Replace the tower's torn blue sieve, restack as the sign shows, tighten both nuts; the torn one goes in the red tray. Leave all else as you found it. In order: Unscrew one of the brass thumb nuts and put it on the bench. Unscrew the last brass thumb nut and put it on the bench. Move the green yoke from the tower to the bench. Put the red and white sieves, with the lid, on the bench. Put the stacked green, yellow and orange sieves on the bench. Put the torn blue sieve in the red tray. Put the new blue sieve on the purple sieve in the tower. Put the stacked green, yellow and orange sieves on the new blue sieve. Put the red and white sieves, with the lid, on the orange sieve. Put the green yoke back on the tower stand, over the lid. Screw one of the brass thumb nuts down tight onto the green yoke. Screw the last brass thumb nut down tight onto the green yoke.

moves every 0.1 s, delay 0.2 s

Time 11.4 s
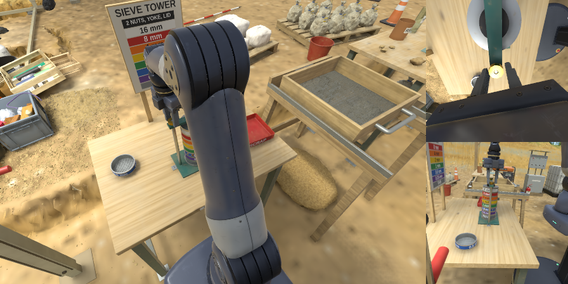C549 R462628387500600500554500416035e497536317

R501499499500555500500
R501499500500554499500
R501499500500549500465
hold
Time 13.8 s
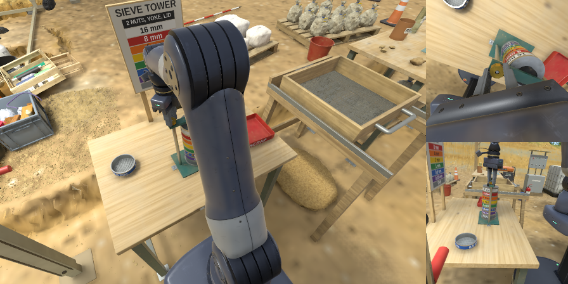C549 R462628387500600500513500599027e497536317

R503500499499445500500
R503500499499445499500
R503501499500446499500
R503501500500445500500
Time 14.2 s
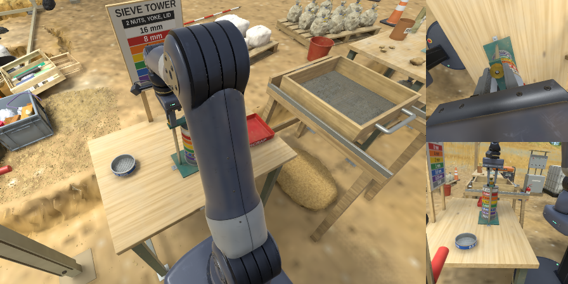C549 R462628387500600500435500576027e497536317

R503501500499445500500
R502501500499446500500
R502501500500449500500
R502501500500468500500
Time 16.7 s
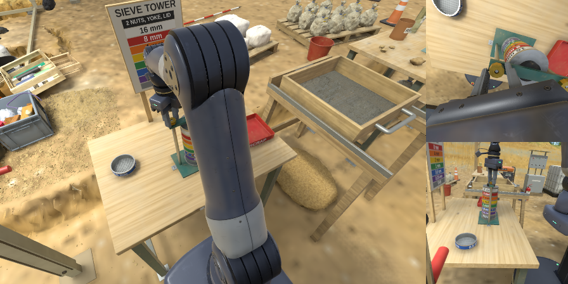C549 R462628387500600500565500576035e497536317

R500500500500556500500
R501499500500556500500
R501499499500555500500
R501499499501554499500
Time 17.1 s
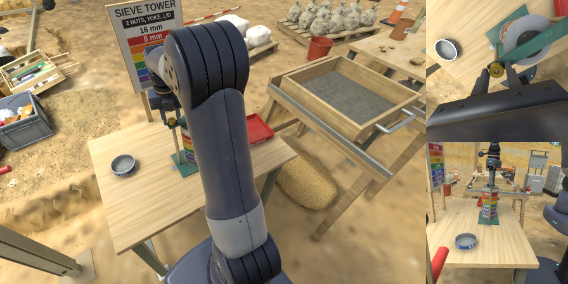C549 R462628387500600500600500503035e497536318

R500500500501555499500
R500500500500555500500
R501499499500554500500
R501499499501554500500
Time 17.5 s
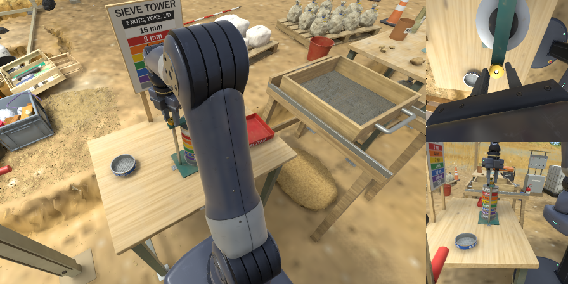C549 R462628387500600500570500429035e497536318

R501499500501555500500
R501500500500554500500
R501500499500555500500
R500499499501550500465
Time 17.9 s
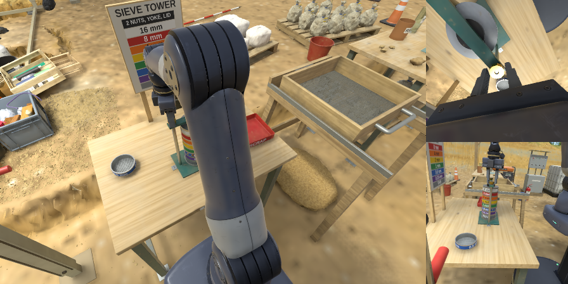C549 R462628387500600500496500400035e497536318

hold
R501500500500498500500
R501500499499471500500
R501500499499453500500
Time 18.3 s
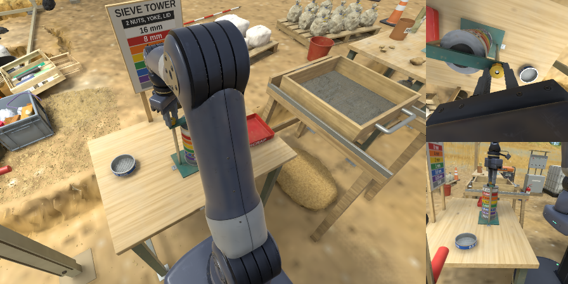C549 R462628387500600500457500409027e497536317

R501500499499447500500
R501500499499446500500
R501500499499446500500
R501500499499446500500
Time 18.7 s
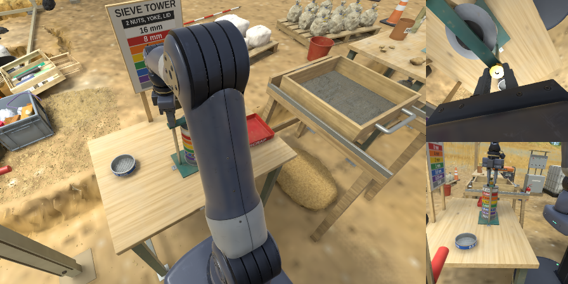C549 R462628387500600501532500405027e497536317

R501500498499446500500
R501500498499445500500
R501500498499445500500
R501500498499446500500
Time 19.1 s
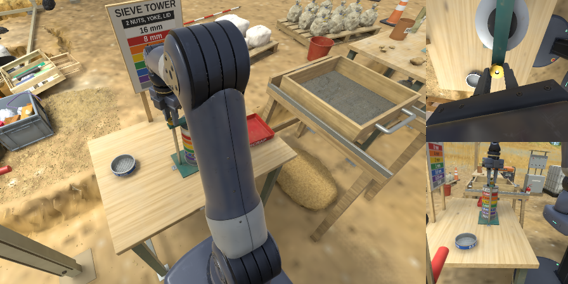C549 R462628387500600501592501460027e497536317

R502500498499445499500
R502500498499445499500
R502500498499446499500
R502500498499446499500
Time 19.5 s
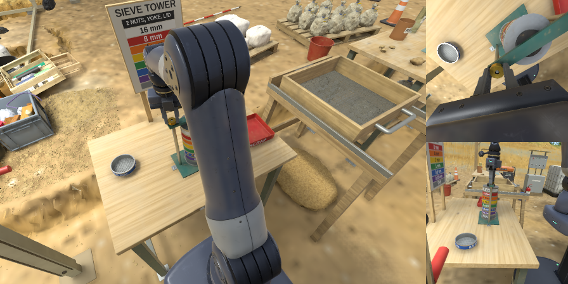C549 R462628387499600501592500540027e497536317

R502500498499445499500
R502500498499444499500
R502500498499446499500
R502500499499445499500
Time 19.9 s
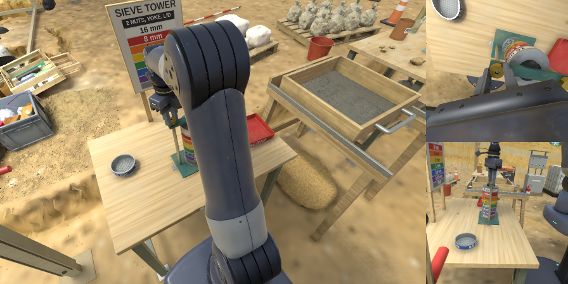C549 R462628387499600500533500595027e497536317

R503501499499445499500
R503501499500446500500
R502501499500445500500
R502501499500445499500
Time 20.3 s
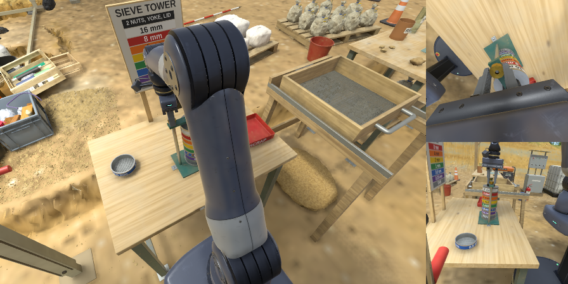C549 R462628387499600500453499588027e497536317

R502501499500446499500
R502501499499445500500
R502501499499445500500
R502501500500450500500
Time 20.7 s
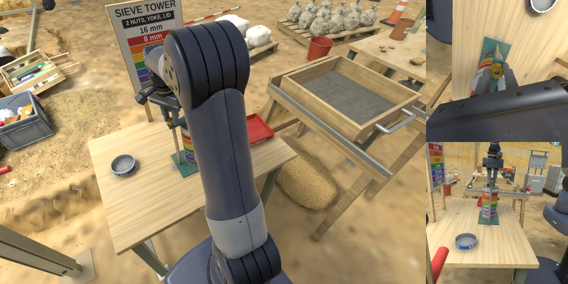C549 R462628387500600500403500524027e497536317

R502501500500469500500
hold
hold
hold
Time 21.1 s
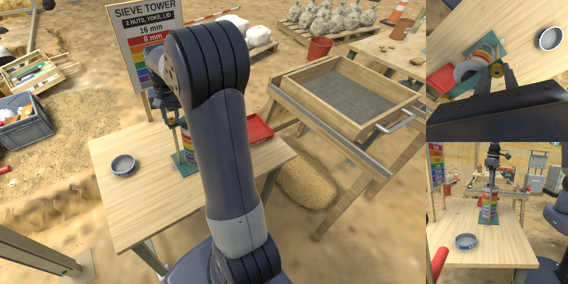C549 R462628387500600500403500475027e497536317

R502501500500506499510
R502501500500515499508
R501501500500531500500
R500499499500546500500
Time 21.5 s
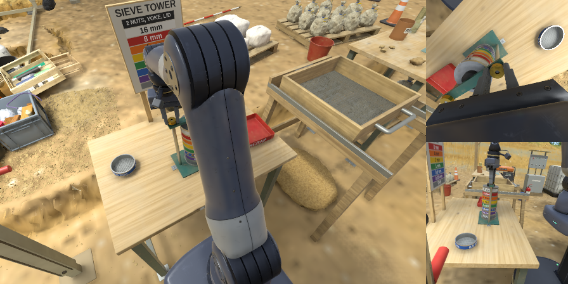C549 R462628387500600500401500485035e497536317

R501499499500554500500
R501499500501555500500
R501499500501555500500
R500499499500555500500
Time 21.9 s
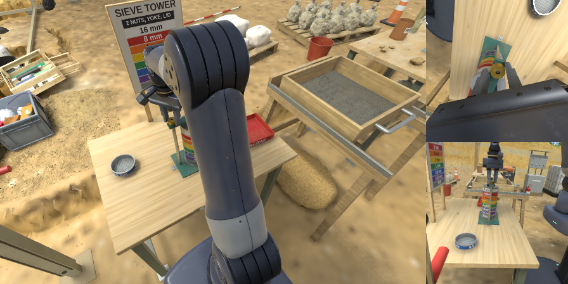C549 R462628387500600500418500557035e497536317

R500500499500554500500
R501500500500555499500
R501500500500555500500
R500499500500555500500
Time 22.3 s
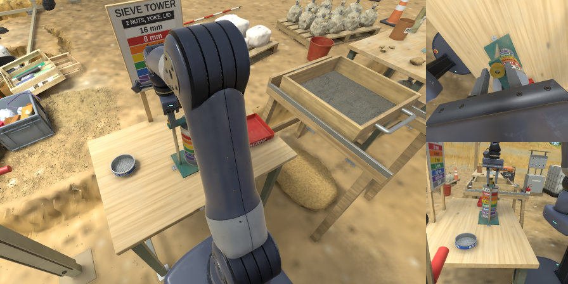C549 R462628387500600500487500599035e497536318

R501499499500555500500
R501500499501554500500
R501500500501556500500
R500499499500555500500
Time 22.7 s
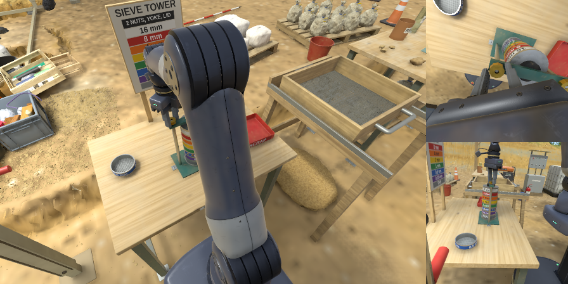C549 R462628387500600500564500577035e497536317

R500499499500555500500
R501499499500555500500
R501499500500554500500
R501500500500555500500
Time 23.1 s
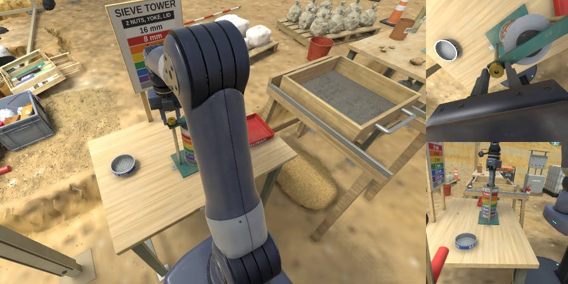C549 R462628387500600500600500504035e497536317

R501500500500554500500
R501500499500554500500
R500499499501554500500
R500499499501555499500
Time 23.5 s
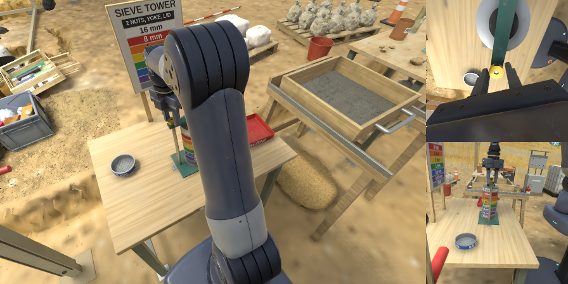C549 R462628387500600500571500430035e497536318

R501499500500555500500
R501500500500555500500
R501500500500554500500
R500499499501550500465
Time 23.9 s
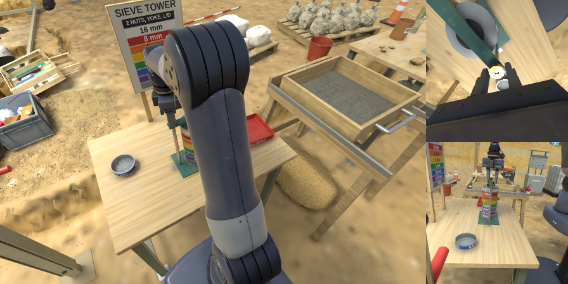C549 R462628387500600500495500400035e497536318

hold
R501499499500497500500
R501500499499471500500
R501500499499453500500
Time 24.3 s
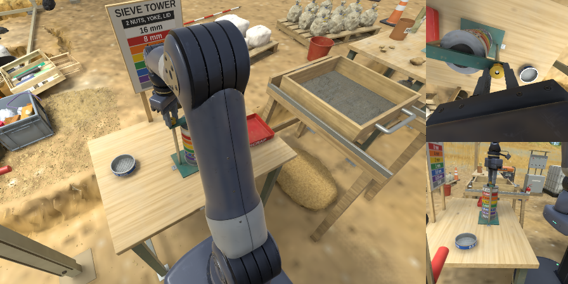C549 R462628387500600500458500409027e497536317

R501500499499447500500
R501500499499446500500
R501500499499444500500
R501500499499444500500
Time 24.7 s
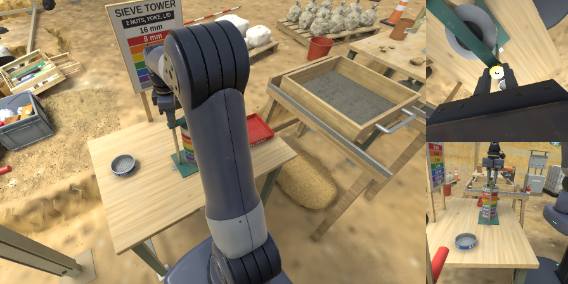C549 R462628387500600500531500405027e497536317

R501500498499446500500
R501500498499445500500
R501500498499445500500
R501500498499446500500
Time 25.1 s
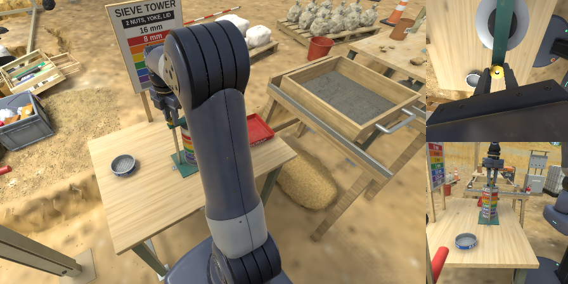C549 R462628387500600501591501459027e497536317

R502500498499445499500
R502500498499446499500
R502500498499445499500
R502500498499445499500
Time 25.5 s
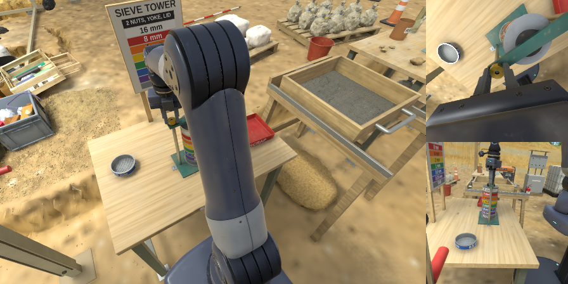C549 R462628387499600501592500539027e497536317

R502500498499446499500
R502500498499445499500
R503501498499445499500
R503501498499445499500
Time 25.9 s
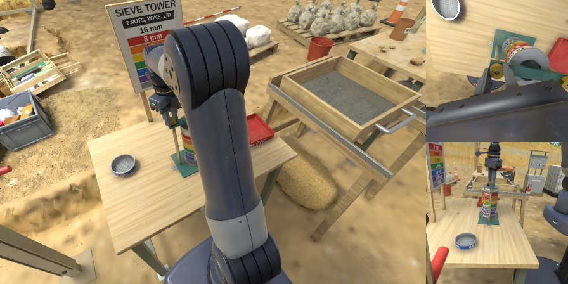C549 R462628387499600500533500594027e497536317

R503501499499446499500
R503501499500445499500
R503501499500445500500
R502501499499445499500
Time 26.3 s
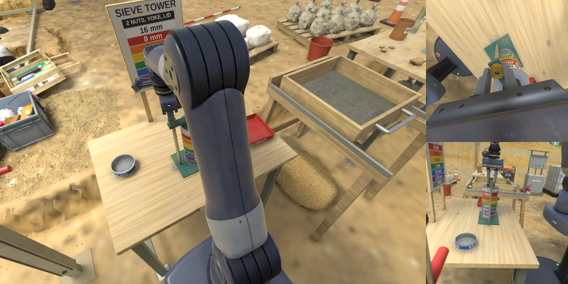C549 R462628387500600500452499588027e497536317

R502501499500445499500
R502501499500445500500
R502501500499447500500
R502501500499449500500
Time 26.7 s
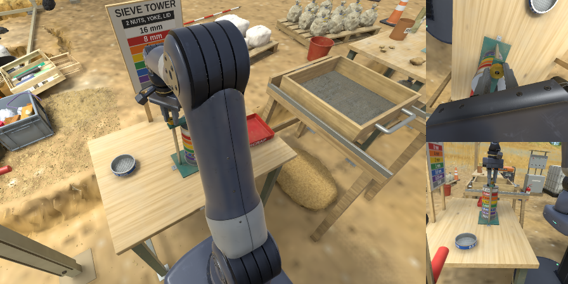C549 R462628387500600500403500525027e497536317

R502501500500468500500
hold
hold
hold
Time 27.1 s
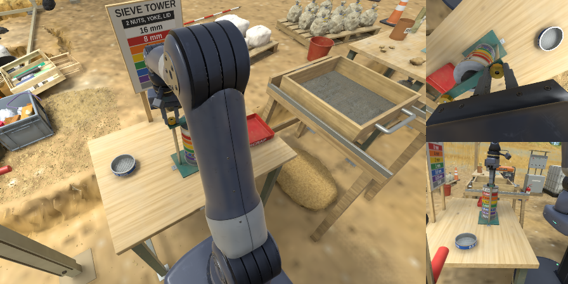C549 R462628387500600500403500475027e497536317

R502501500500506500510
R502501500500514500508
R501500500500530500500
R500499499500544499500
R500499499500549499500
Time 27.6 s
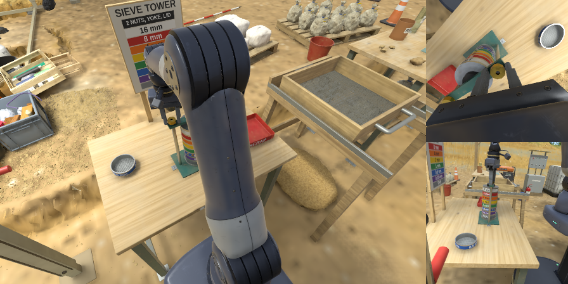C549 R462628387500600500400500491035e497536317

R500500500501551500500
R501500500501551500500
R501499500500550500500
R501499500500550500500
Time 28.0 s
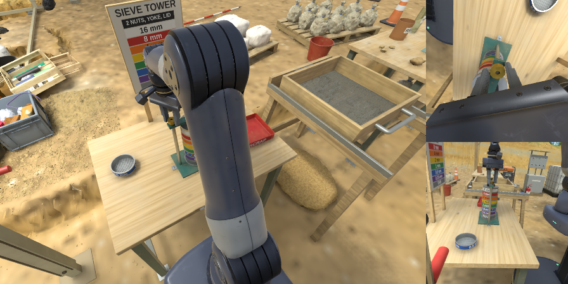C549 R462628387500600500421500561035e497536317

R501500499500551500500
R501500499500551500500
R501499500500550500500
R500499500500551499500
